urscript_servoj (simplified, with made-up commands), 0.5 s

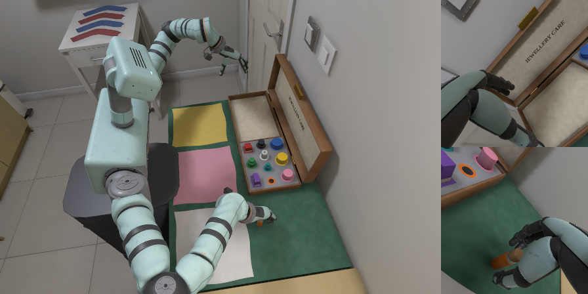R joints 98 95 -95 134 -149 63 -117, 493 -281 39, 0 0 -100, 100 0 0, 44, tips 13 10 105, 18 67 105, 3 67 105. L joints 93 88 -38 123 122 -113 96, 494 248 263, 0 0 -100, -100 0 0, 81, tips 13 10 103, 18 -89 104, 3 -90 105. Torso joints 128. Base. Camera 374 -582 883, 3 60 -80, 99 -13 -7
right: servoj([1.7153, 1.6583, -1.6643, 2.3378, -2.6013, 1.1047, -2.0446])
right: rq_move(117)
right: set_thumb([0.013, 0.010, 0.105])
right: set_index([0.018, 0.067, 0.105])
right: set_middle([0.003, 0.067, 0.105])
left: servoj([1.6180, 1.5294, -0.6692, 2.1527, 2.1259, -1.9654, 1.6778])
left: rq_move(0)
left: set_thumb([0.013, 0.010, 0.103])
left: set_index([0.018, -0.089, 0.104])
left: set_middle([0.003, -0.090, 0.105])
set_torso([0.128])
set_base([0.000, 0.000, 0.0000])

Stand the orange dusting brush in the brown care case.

right: rq_move(166)
right: set_thumb([0.013, 0.018, 0.105])
right: set_index([0.018, 0.057, 0.105])
right: set_middle([0.003, 0.057, 0.105])
